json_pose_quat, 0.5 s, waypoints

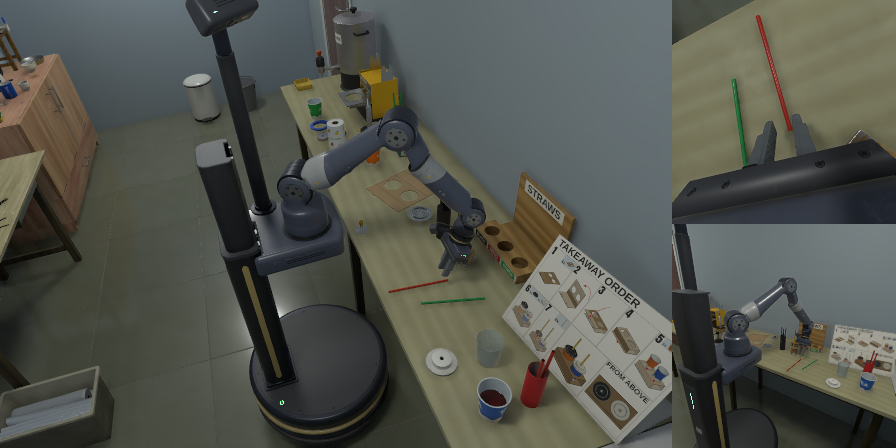R 433 -253 840, -34 4 -94, 12 99 0, 24. Base. Camera -84 -1216 1938, 15 76 -63, 95 -28 -11
{"arm": {"position": [0.433, -0.253, 0.840], "rotation": [0.175, -0.059, -0.983, -0.008], "gripper": 0.024}, "base": [0.000, 0.000, 0.000]}

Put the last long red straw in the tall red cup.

{"arm": {"position": [0.430, -0.252, 0.809]}}
